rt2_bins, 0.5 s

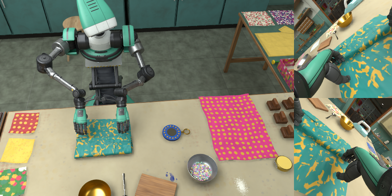R 702 -100 901, 12 0 -99, 99 0 12, 48, tips 15 16 124, 21 79 126, 4 80 125, -12 80 122, -27 82 109. L 711 114 900, 12 0 -99, -99 0 -12, 53, tips 15 -11 125, 21 -78 126, 4 -80 126, -13 -80 122, -27 -82 109. Base. Camera 1688 161 2270, -66 8 -75, 10 100 1

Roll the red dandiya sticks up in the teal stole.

0 129 128 119 128 128 128 122 128 128 128 128 128 128 128 128 128 128 128 128 128 128 128 128 128 119 128 128 128 122 128 127 128 128 128 128 127 128 128 128 128 128 128 128 128 128 128 128
